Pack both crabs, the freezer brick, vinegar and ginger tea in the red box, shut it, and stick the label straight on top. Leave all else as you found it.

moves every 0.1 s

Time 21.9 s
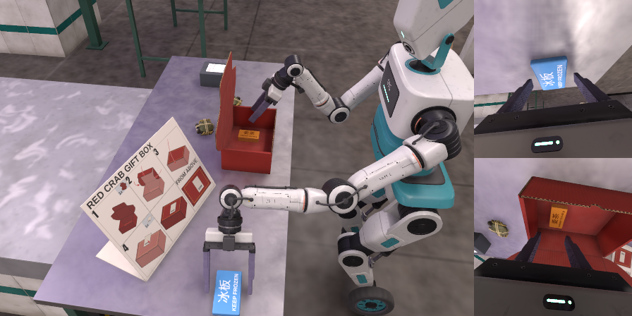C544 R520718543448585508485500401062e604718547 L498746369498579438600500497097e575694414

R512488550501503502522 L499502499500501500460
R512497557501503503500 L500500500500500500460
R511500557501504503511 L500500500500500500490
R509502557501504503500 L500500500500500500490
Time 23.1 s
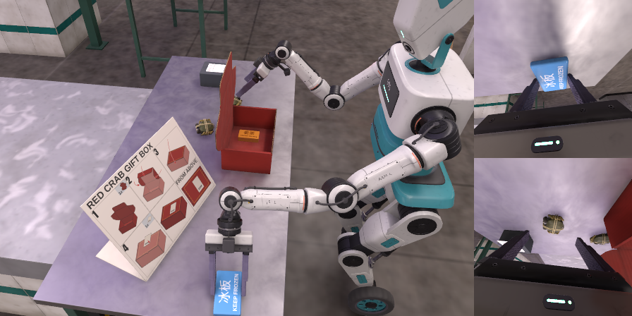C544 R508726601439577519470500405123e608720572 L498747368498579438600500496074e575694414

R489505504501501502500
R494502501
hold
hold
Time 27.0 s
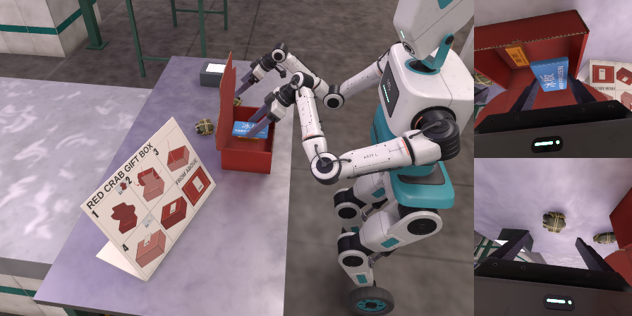C544 R505728602437575520469500405123e607720572 L516714511439579508486500401074e571693439

L499499500
hold
L500499500
hold
L500502500
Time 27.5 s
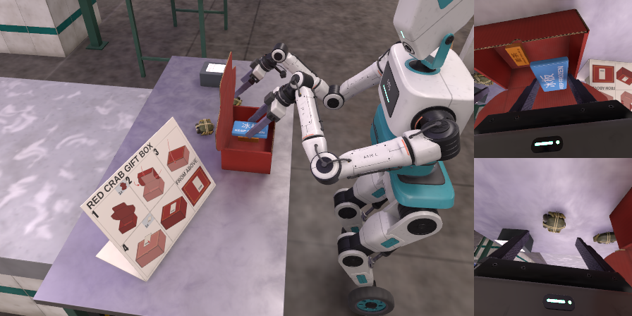C544 R505728602437575520469500405123e607720572 L515713511439579509486500401074e571693439

L498510500
L495521500
L492533500
L491541500
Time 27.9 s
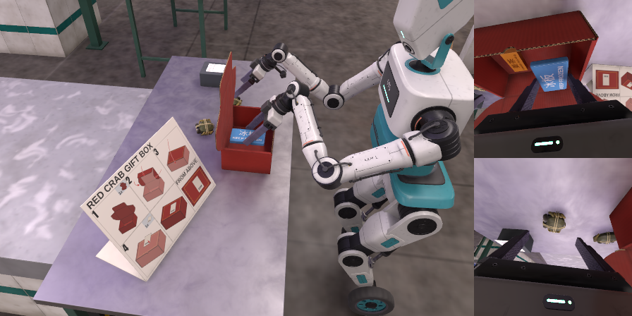C544 R505728602437575520469500405123e607720572 L513725511439579508486500401074e572697438

L492542501500501500500
L494539501e507512495
L497534500
L499527499
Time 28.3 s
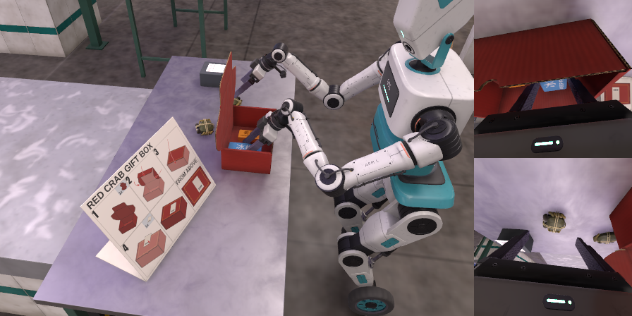C544 R505728602437575520469500405123e607719572 L510741511439579509486500401074e576703436

L500519500
L500512500500500500514
L500506500
hold
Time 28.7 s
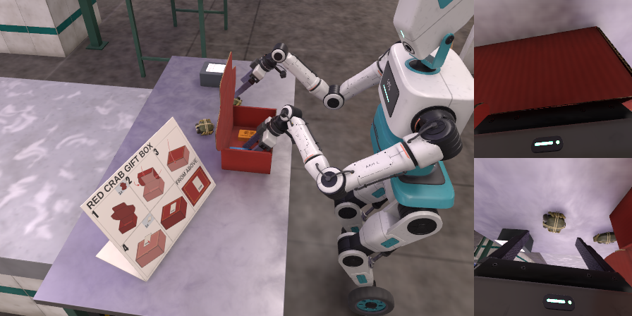C544 R505728602437575520469500405123e607720572 L510746511439579509486500401082e577706436

hold
hold
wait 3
R495512502 L502487500
R489526505 L504473500
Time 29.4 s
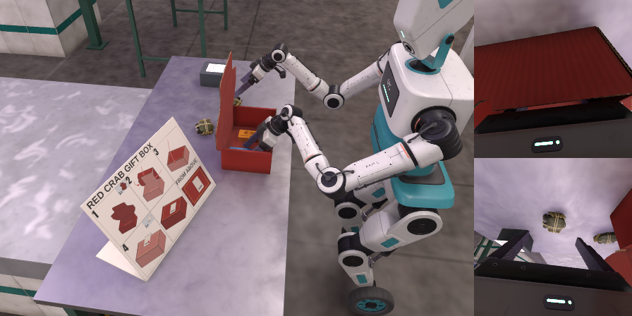C544 R504729602437575520469500405123e607720572 L511744511439579509486500401088e577705436

R484534506 L506458499
R482535506500500500470 L507447497e488479501
R485529505 L506444490500502500500e487476494
R490519504500500500460 L503451480500503500500e490480484
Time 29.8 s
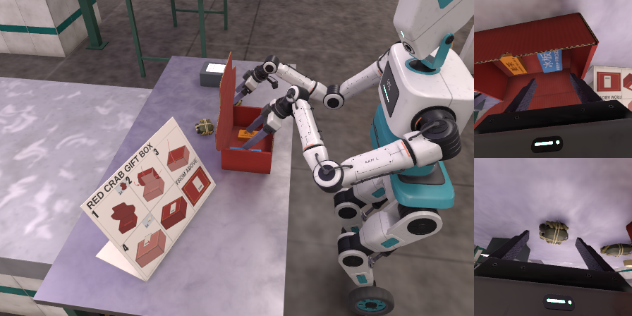C544 R497744605438576520469500405123e607719572 L513722509439578510484500401088e572697435

R495509502500500501460 L498469463500506500500
R499502500500500501460 L492486449500510500500
R500500499501500500460 L489495443500511501500
R500500499500500500460 L489496443500511501500
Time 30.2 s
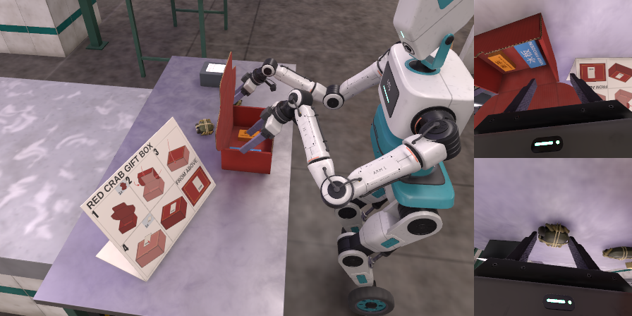C544 R496746605438576520469500405083e607719572 L511713489440578518471500404088e575695415

R500500500500500500460 L490497444500511501500
R500500501500500500490 L490497445500510501500
R500500500500500500490 L492498454500508501500
R500500500500501500490 L494498466500506500500
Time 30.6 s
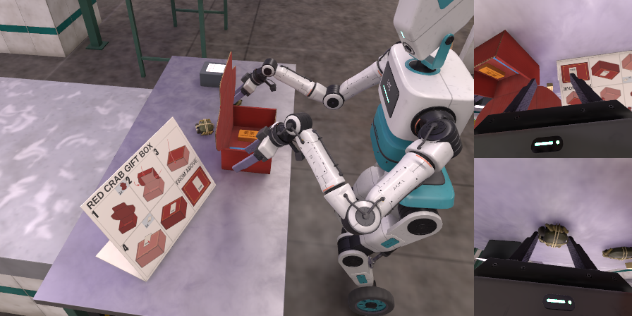C544 R496746605438576520470500405076e607719573 L507712466442577528457500410088e586693393

R500500500500501500490 L497499482500503500500e510493484
R500500500500500500500 L499500494500501500500
hold
hold
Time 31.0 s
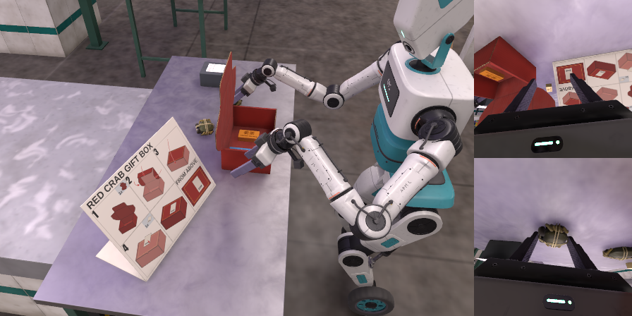C544 R496746605438576520469500405076e607719572 L507712461443577530454500411088e589692389

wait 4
L500501500
hold
hold
hold
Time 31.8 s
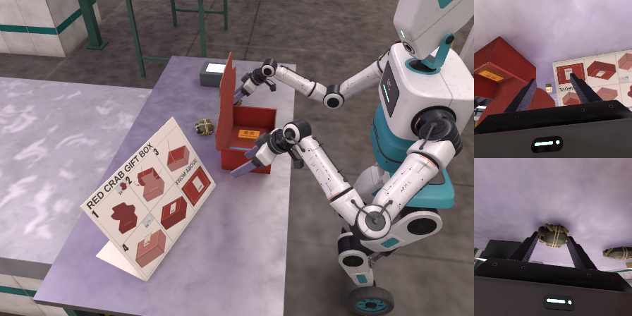C544 R496746605438576520469500405076e607719572 L507712461443577529454500411088e588692389

R500486500
R502471498
R512459487500499500500 L500500500
R524457475500498500500
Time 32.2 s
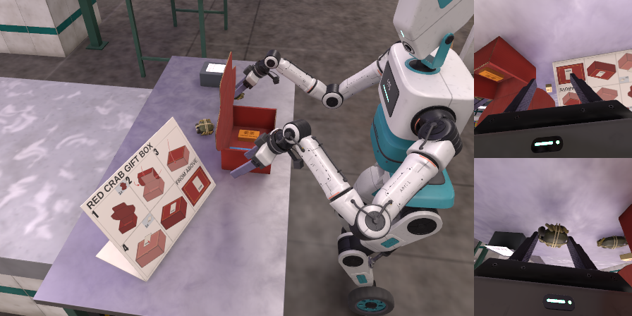C544 R500733602437576520470500405076e606718572 L507712462443577529454500411088e588692389

R534462465500497500500
R538469458500497500500
R537474453500497500500
R533476449500497499500
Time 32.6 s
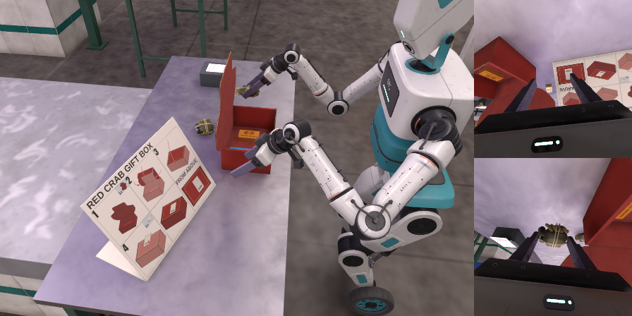C544 R516720583436575517474500403076e610723566 L507712462443577529454500411088e588692389

R525480445500497499500
R517484439499496499500
R507490435499496499500
R498494434500496500500
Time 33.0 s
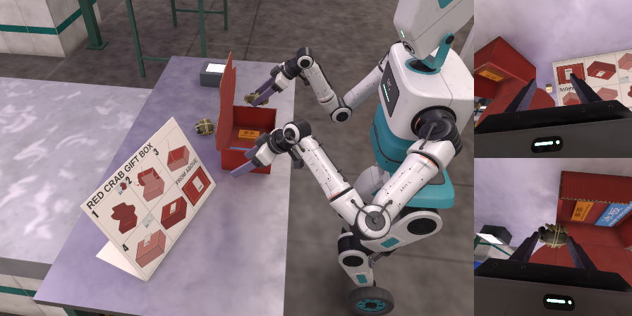C544 R523714557436576514479500402076e610724554 L507712462443577529454500411088e588692389

R491497434500497500500
R488498435499497500500
R487499435499496500500e490489481
R488499437500496501500e486486494
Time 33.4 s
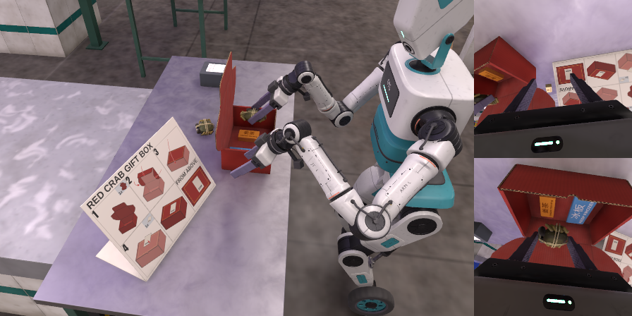C544 R518713528436576512483501401076e607720542 L507712461443577529454500411088e588692389

R490499448500497501500e485485502
R492499460499497500500e486486504
R495500475e490490503
R497500486e494495502
